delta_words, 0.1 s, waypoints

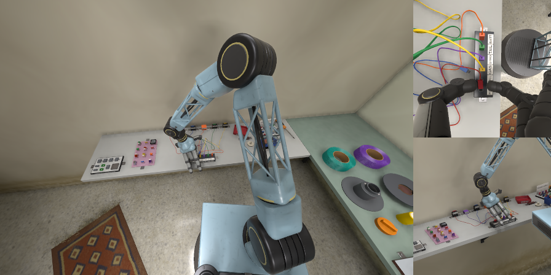R -72 768 491, 35 94 0, 9 -4 -100, 18, tips 0 -22 158, 30 125 157, 0 19 160, -30 121 161. Camera 832, 0 77 64, 100 0 0

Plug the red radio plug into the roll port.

R right 1 down 2 away 1 tipnear 2 ccw 2 tipleft 5 open 1t500500500i500500500m500500500r500503497
